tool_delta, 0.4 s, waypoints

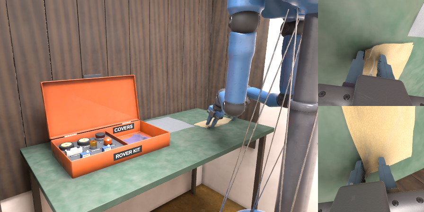R 519 469 1577, -25 93 29, -61 -38 70, 28. L 331 469 1413, -24 93 28, -61 -37 70, 28. Base. Camera 492, 0 24 97, 100 -1 0

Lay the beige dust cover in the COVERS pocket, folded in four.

R484516446517499502522 L491510454513497511536 B500500500
